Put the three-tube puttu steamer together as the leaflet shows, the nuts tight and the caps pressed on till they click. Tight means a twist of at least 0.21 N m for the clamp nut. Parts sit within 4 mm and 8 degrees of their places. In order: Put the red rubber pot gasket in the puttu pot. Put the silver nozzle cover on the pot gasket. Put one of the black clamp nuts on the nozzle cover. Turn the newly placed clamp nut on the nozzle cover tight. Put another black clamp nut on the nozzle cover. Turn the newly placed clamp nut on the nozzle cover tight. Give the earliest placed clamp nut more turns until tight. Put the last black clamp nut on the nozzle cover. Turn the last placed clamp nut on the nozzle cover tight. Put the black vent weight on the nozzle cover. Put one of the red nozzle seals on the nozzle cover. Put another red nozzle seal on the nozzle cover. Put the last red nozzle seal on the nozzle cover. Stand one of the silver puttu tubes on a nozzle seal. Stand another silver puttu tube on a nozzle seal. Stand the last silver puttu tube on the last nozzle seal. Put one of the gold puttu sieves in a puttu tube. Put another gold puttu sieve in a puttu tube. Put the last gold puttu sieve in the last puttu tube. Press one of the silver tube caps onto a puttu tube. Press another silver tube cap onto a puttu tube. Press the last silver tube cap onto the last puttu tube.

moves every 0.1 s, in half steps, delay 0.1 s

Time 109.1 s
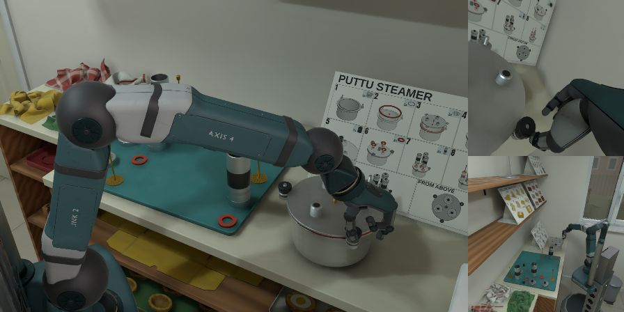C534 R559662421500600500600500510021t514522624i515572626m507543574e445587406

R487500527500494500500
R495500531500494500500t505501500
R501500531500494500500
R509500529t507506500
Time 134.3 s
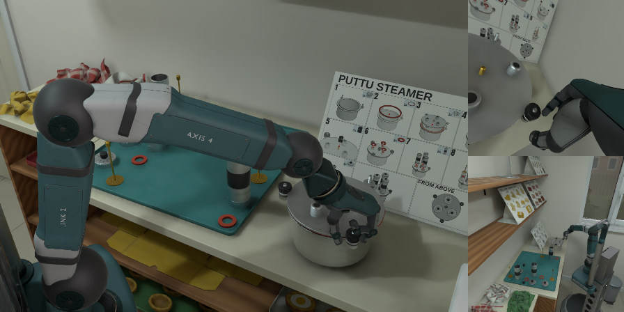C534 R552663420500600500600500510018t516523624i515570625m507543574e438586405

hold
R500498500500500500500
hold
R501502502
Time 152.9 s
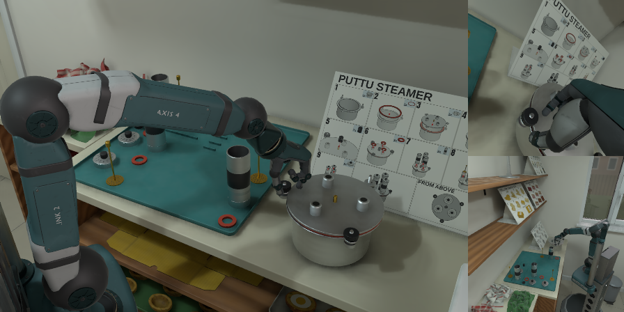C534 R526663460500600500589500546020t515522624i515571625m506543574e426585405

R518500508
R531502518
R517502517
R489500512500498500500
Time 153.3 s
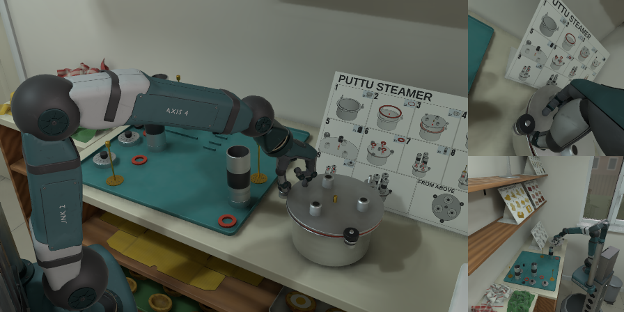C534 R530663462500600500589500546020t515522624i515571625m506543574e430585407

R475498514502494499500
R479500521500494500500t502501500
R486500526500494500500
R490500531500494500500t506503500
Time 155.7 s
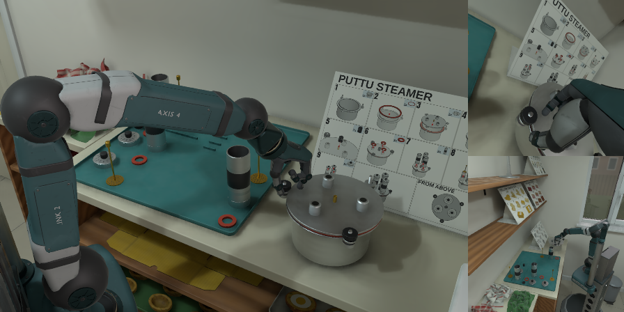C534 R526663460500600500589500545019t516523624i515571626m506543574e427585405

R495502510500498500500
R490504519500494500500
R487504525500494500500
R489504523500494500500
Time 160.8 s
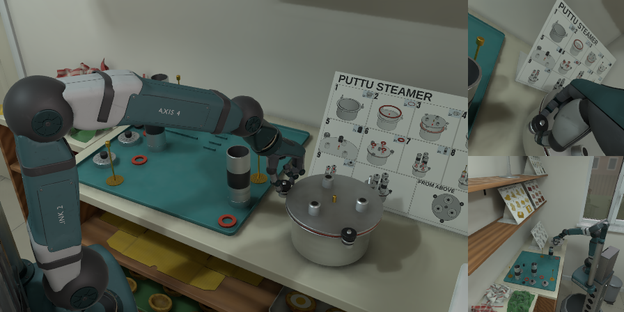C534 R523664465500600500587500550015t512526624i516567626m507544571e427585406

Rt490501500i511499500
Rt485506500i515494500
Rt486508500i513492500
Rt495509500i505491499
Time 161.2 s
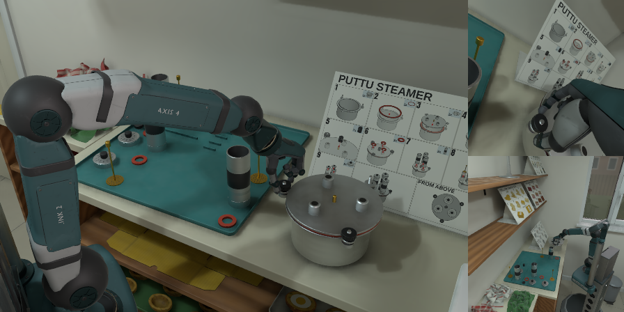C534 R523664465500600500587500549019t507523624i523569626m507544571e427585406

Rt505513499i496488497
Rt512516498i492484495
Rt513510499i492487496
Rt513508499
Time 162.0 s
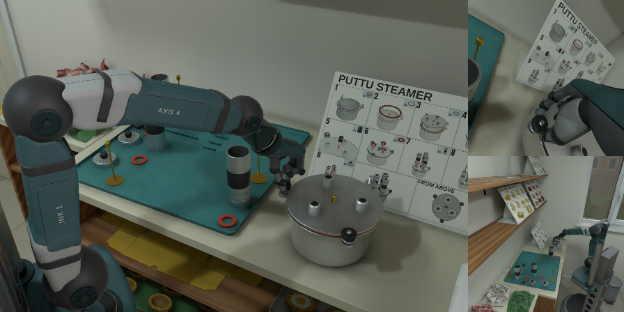C534 R524664465500600500587500550004t501534624i525561626m507544571e427585406

Rt516511496
Rt517511497i495487495
hold
Rt514511497
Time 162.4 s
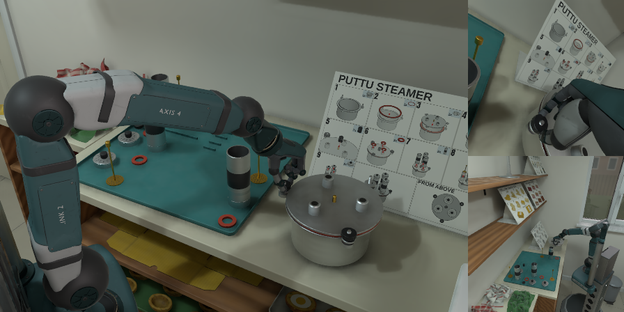C534 R524664465500600500587500550006t502533622i519562625m507544571e427585406

Rt513504500i498493498
Rt513494502i498504500
Rt513490502i498508500
hold
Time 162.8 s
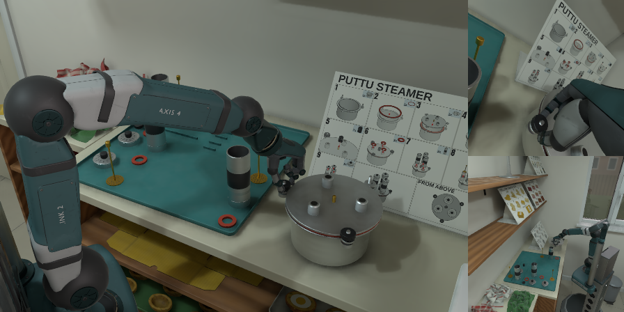C534 R523664465500600500587500550013t509527624i516566625m507544571e427585406

hold
hold
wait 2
Rm500500502
hold
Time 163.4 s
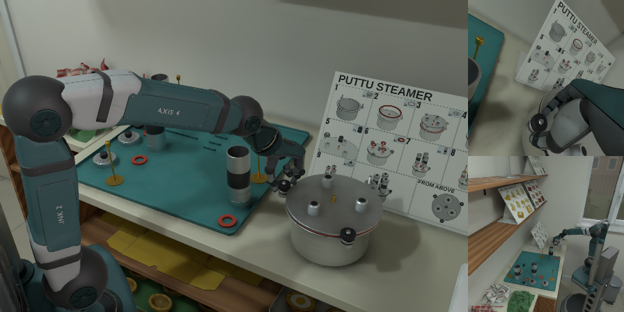C534 R524664465500600500587500549020t515522624i515571625m507544572e427585406

hold
Rm499499501
R500500503
R498500504m500499501
hold
R500500500500500500500
hold
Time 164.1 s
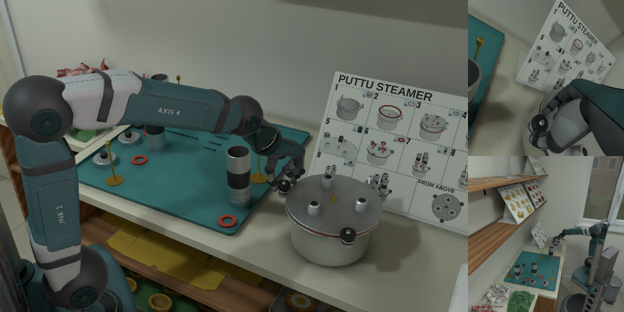C534 R523664465500600500587500549020t515522624i515571625m507543574e427585406

Rt500502500i500498500
Rt500504500i500496500
Ri500496500
Rt500503500i500495500
Rt500498500i500495500
Rt500499500i500499500
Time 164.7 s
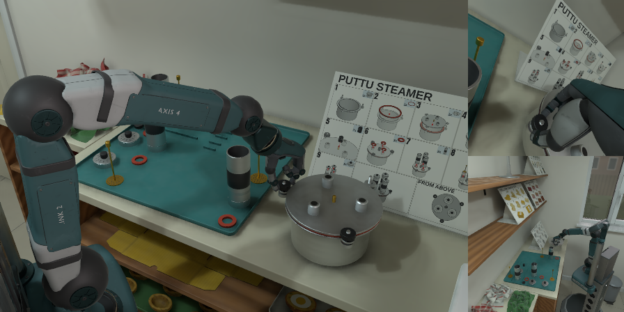C534 R523664465500600500587500549015t515525624i515567626m507543574e427585406

Rt501506499i501494498m500500499
Rt501513497i502488496m500500497
Rt501515496i502485495
Ri502486496m500500497
Rt502513497m500500497
Rt502508499i501491498m500500497
Rt502505500i501494499m500500497
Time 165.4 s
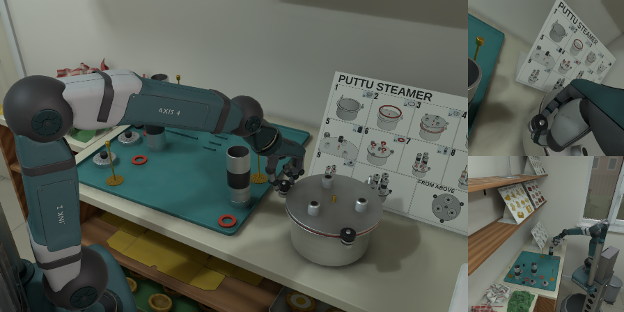C534 R524664465500600500587500550012t514527624i516565625m507543570e427585406

Rm500500497
Rm500500497
Rm500500497
hold
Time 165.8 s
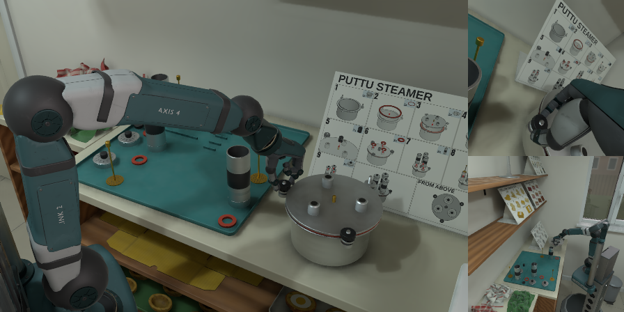C534 R524664465500600500587500550013t515526624i516565625m507543566e427585406

Ri500494498m500501498
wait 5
Rt501513497i502488497m500500501
Rt500499500i500501500m500500502
Rt500495500i501505500m500500503
Rt495496500i505504500m500500503
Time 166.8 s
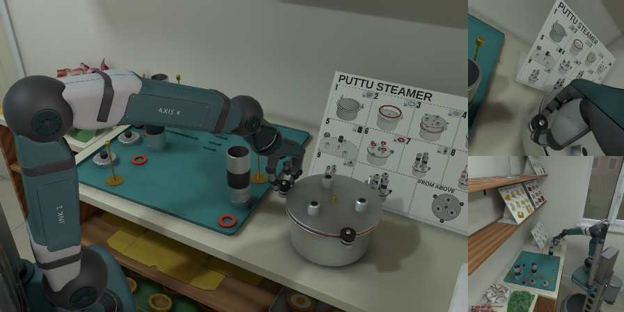C534 R523664465500600500587500550015t514525624i515567625m507544565e427585406

Rt488500500i511500500
Rt484505500i515494500m500500502
Rt487508500i513492500
Rt496510500i504491499m500500502
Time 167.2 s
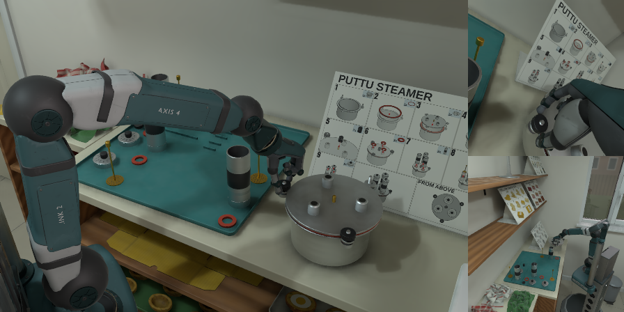C534 R523664465500600500587500549016t503524625i527567625m507544567e427585406

Rt506514499i495488497
Rt513516498i491484495
Rt514509499i493488496
R500500500
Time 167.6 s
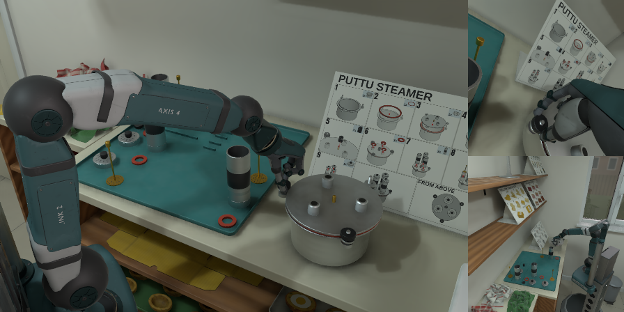C534 R523664465500600500587500549001t500535624i530558625m507544569e427585406

Rt514508499i493489496m500500501
Rt515509498i493489495
Rt516510498i492489495
Rt517510497
Rt519511497i493489495
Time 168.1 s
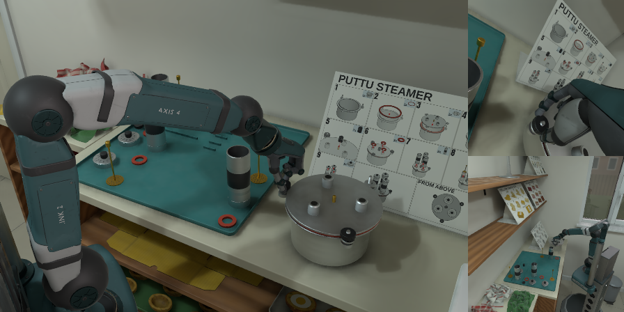C534 R523664466500600500587500550003t500533623i527559625m507544570e427585406

Ri495488495
Rt518512497
Rt513493502i496504500
Rt513491502i497507500
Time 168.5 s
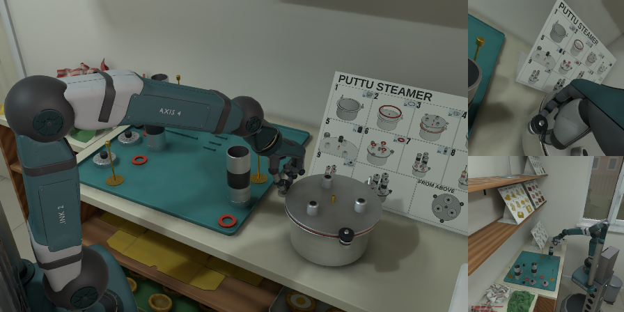C534 R524664466500600500587500550006t502532622i518562625m507544570e427585406

Rt512490502i498507500
Rt501495500i502504500
Rt491499500i509500500
Rt485504500i514495500
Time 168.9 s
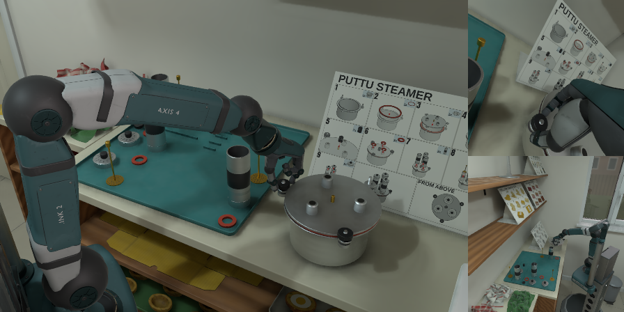C534 R523664466500600500587500550019t514522624i516570625m507544570e427585406

Rt485508500i514492500
Rt493509500i508492500
Rt503512500i499489498
Rt511515499i492485496
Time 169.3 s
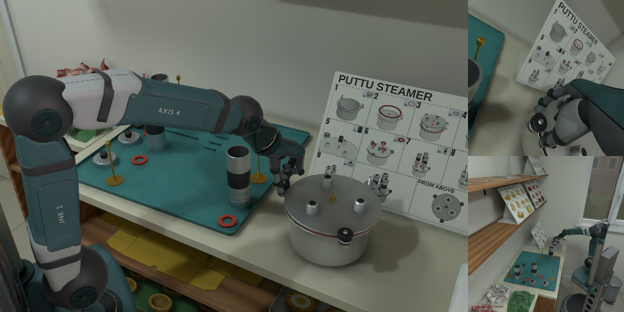C534 R523664465500600500587500550010t497528625i532563625m507544570e427585406

Rt512515498i490484494
Rt512507499i492487495
Ri493488495
Rt513508498
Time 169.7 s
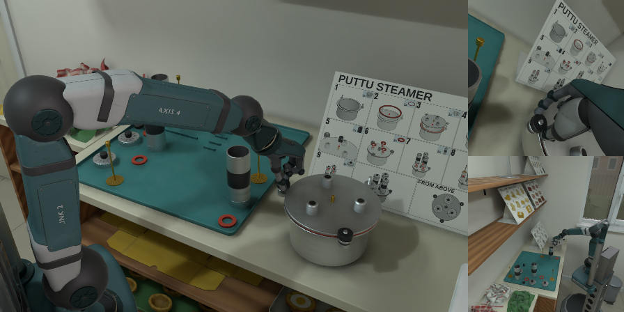C534 R524664466500600500587500550002t502535624i529560625m507544570e427585406

Rt513509497i493488494
Rt514509497i493487494
Rt515509497i493487495
Ri495487495
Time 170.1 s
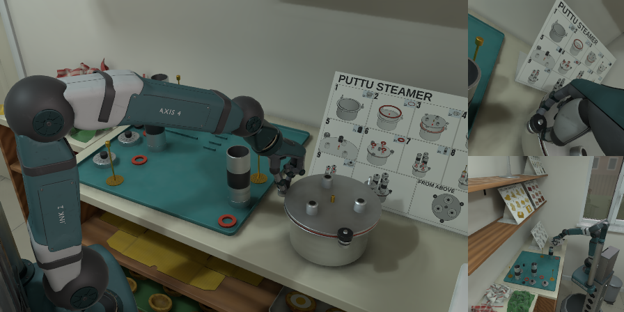C534 R524664465500600500587500550003t503534623i524561625m507544570e427585406

Rt516511497i496487495
hold
Rt512506499i499491497
Rt508494501i500502500
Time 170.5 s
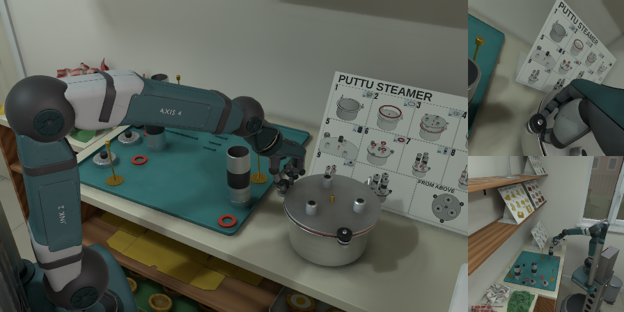C534 R524664465500600500587500550003t508534623i516561624m507544570e427585406

Rt504486501i499509501
hold
hold
hold
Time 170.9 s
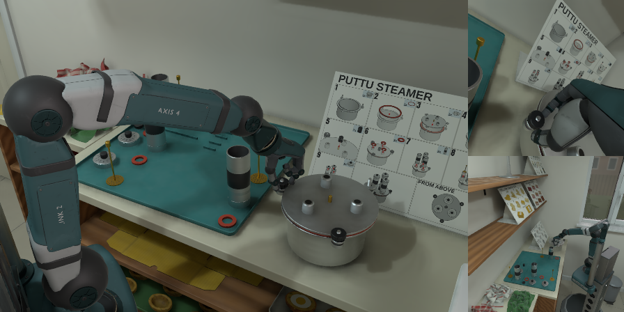C534 R523664465500600500587500550017t514524624i515568625m507544570e427585406

Ri500501500
hold
Rt500501500i500501500m500500502
Rt501501500m499499504
hold
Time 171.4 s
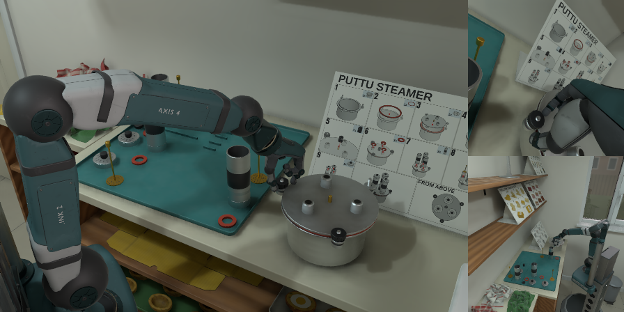C534 R523664465500600500587500550021t514521624i515570625m507544571e427585406

R498500501497496500500
R497500503495490497500
R497500505492484494500
R497500508491480492500
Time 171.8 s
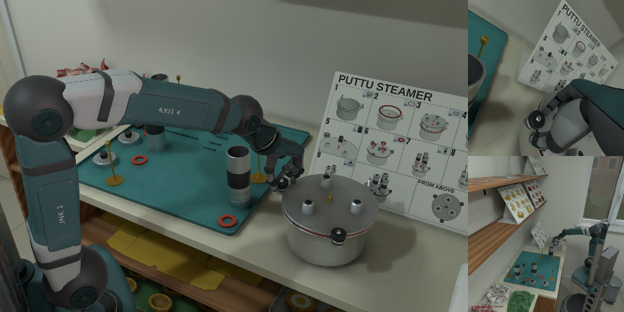C534 R523664466502600498584500554020t515522624i515571625m506543574e427585406

R495500510488478492500
R495502510488478492500
R494502508489480491500
R495500507492484491500
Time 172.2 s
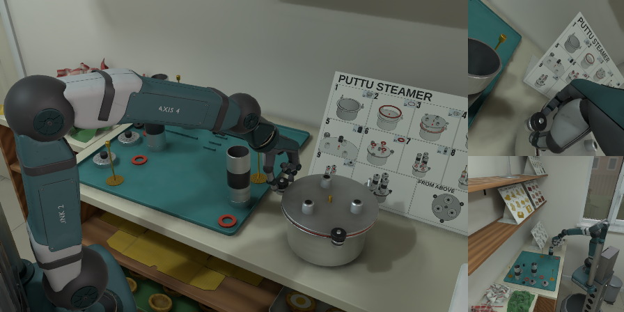C534 R523664467508599490575500566020t515522624i515571625m506543574e427585406

R495500504495488494500
hold
hold
hold
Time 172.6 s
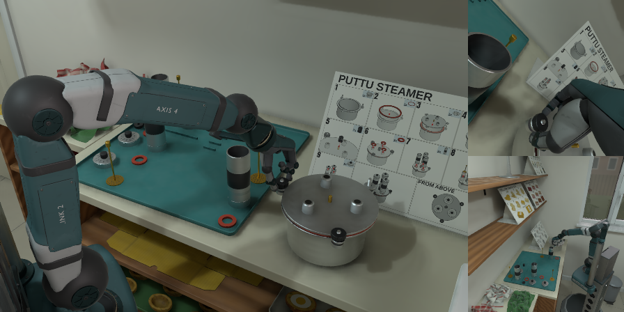C534 R522664468513598488570500571020t515522624i515571625m506543574e427585406

Rt500504500i500496500
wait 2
Rt500503500i500496500
Rt500503500
Ri500496500
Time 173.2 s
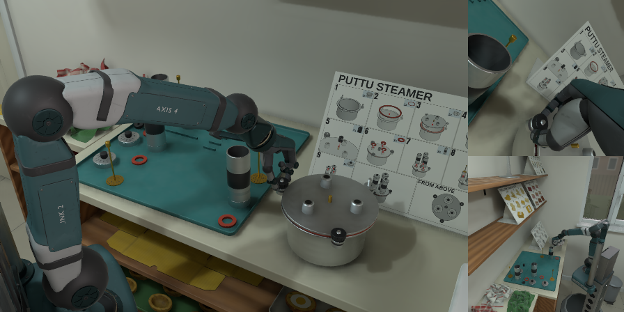C534 R522664468513598488570500571013t515526624i515567625m506543574e427585406

hold
Rt501513497i502486496m500500498
Rt502524492i504476491m500500497
Rt503528490i505473489m500500497
R502498499503506503500t503528489i505472488m500500497
R503498500508516509500m500500497
R503498497513526512500m500500497
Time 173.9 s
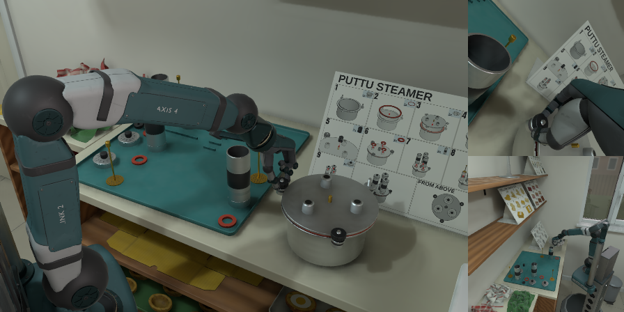C534 R522664468512599488570500571010t515529624i515564625m506543571e427585406

R503498497518532514500t504528489i505473489m500500497
R503498495519532513500
R505498493518532511500m500500497
R503500495518530511500
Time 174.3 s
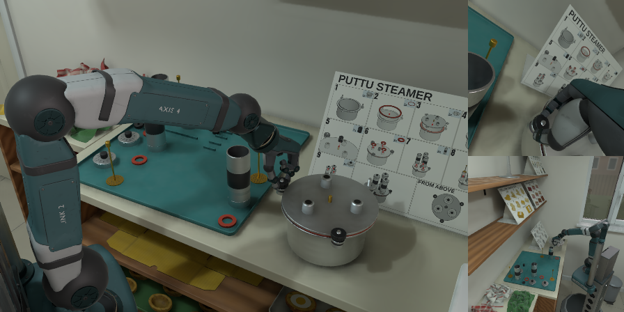C534 R522664468502600497583500556010t512529624i516564625m506543567e427585406

R502500493518530508500t509528489m500501497
R502500493518528508500
R502500493517526507500t513528490
R502500493512520505500
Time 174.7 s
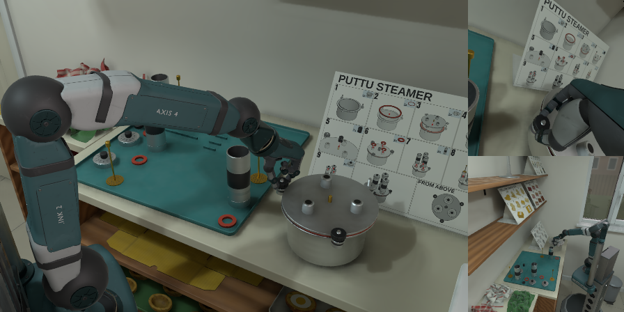C534 R522664468496599512594500535009t508530623i518564625m506544563e426585405

R502500493507510502500
Rt516528489m500501499
hold
Rt517528489
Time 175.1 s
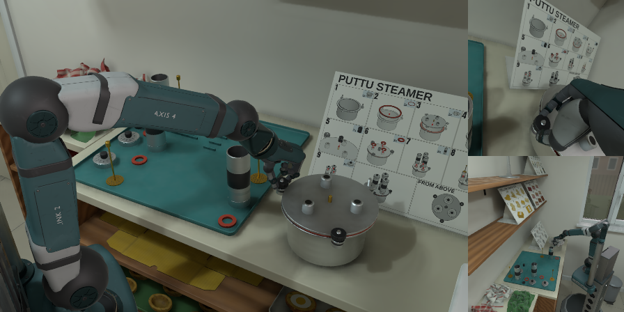C534 R522664468495598518596500527009t507530623i518564625m506544563e426585405

hold
Rt514523493i501477491
Rt506509498i500491497
Rt500499500i501501500
Rt500497500i501503500
Rt501495500i501504500
Rt505493501i499506500m500499505
Rt506495501i498506500m500498507
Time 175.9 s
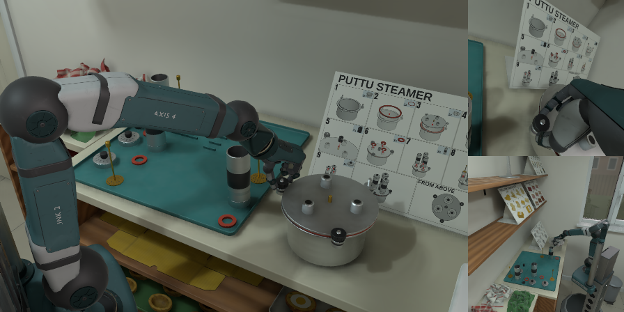C534 R522664467495598518596500527015t507527623i518568625m506545562e426585405

Rt506498501i498502500m500499508
Ri498499500m500500506
Rt502500500m500500505
hold
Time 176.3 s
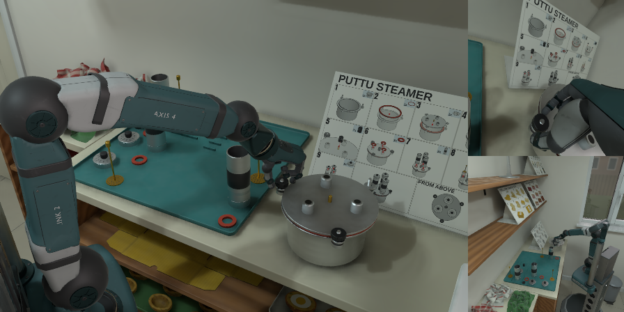C534 R522664467495598518596500527020t514522624i516572626m506544571e426585405

Rt501500500
hold
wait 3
R501498502496494498500
R501498502490488498500
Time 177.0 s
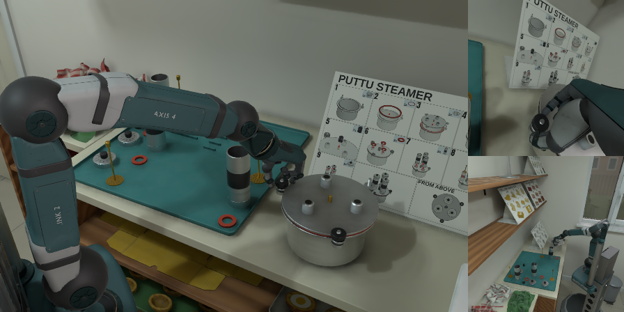C534 R522664467495598518596500527020t515522624i515571626m506543574e426585405

R500498503486482496500
R500500503485478495500
R498500501486478493500
R498498501486478493500
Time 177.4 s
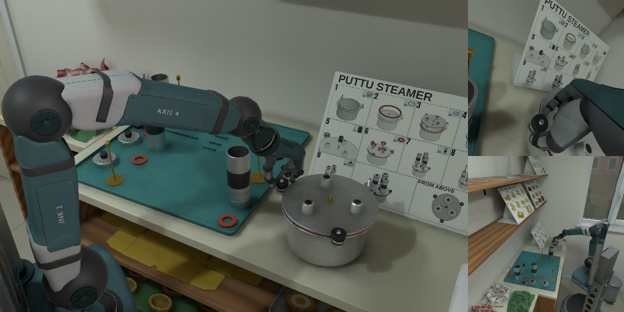C534 R523664467496600508592500540020t515522624i515571626m506543574e427585406

R500498503489482494500
R500498503492486497500
R498500501496492498500
hold
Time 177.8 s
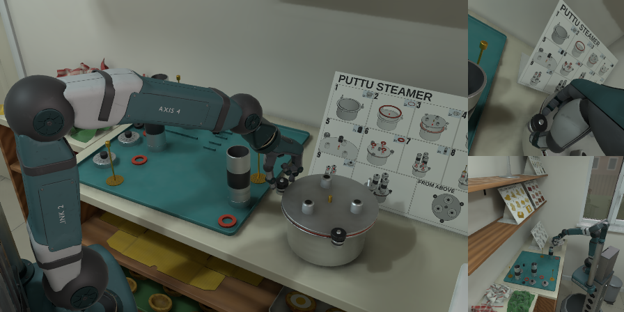C534 R523664467499600500586501551020t515522624i515571626m506543574e427585406

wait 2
Rt501504500i500494500
hold
Ri500494500
Rt500503500i500499499
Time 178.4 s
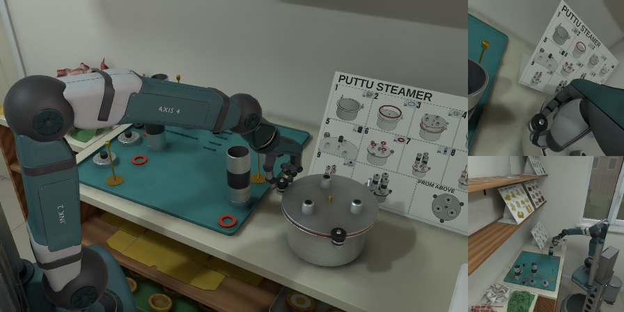C534 R522664467500600500586500551017t515524624i515568626m506543574e427585406

Rt500503500
Rt500501500i500495499
Rt500506499i501489498m500500498
Rt501512497i502483496m500500497
Rt501514496i502483495m500500497
Rt501515496i502483495m500500497
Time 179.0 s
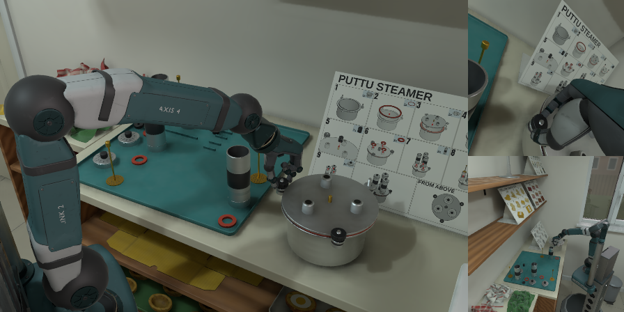C534 R523664467500600500586500551012t515527624i515565625m506544571e427585406

Rm500500497
Rt502514496m500500497
R500500497500500500500m500500497
hold
Rm500500497
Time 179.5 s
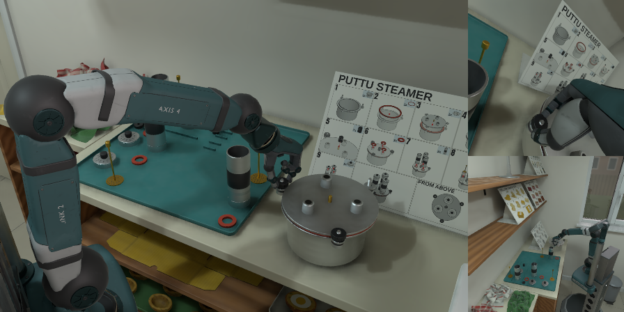C534 R522664467500600500586500551011t515528624i515565625m506544567e427585406

hold
hold
Rm500501498
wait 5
Rt501508498i502492498m500500501
Rt500496500i500504500m500500502
Rt498495500i501505500m500500503
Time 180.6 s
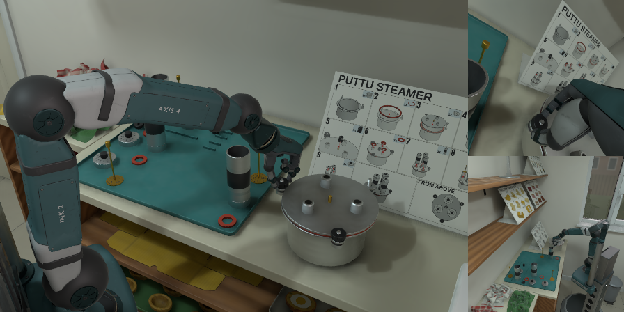C534 R522664467500600500586500551013t515527624i515565626m506545564e427585406

R500500500t492497500i506502500m500500503
Rt487502500i512497500
Rt485507500i514493500m500500502
Rt490509500i509492500
